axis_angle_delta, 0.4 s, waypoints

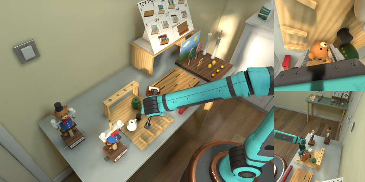R 519 248 27, 34 -36 -87, 72 69 0, 67. Camera 69 709 875, 54 -42 -73, -62 -79 0

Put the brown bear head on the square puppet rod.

position: 0.0 0.0 0.1; rotation: 0.73 -0.69 0.00 0.2; gripper: 3.0
